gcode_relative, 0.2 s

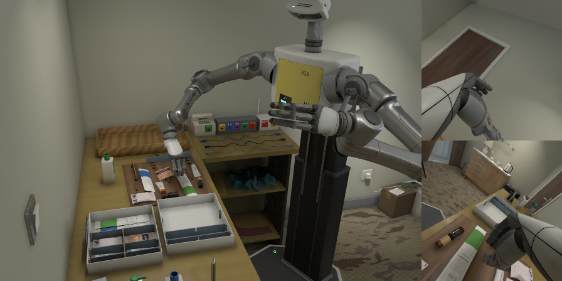R 454 -347 92, 0 3 -100, 30 95 3, 22, tips 15 32 134, 25 70 136, 6 70 135, -12 71 131. L 592 326 610, 54 -84 -2, -79 -50 -35, 104, tips 9 10 133, 25 -112 135, 7 -113 135, -11 -113 131. Base. Camera 1276 918 930, -56 -71 -41, -79 62 1

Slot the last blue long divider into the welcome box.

T1 G91 G1 X-21.0 Y-49.4 Z0.3 A-0.2 B0.1 C0.3 S21.6
T2 G91 G1 X0.0 Y-0.4 Z0.1
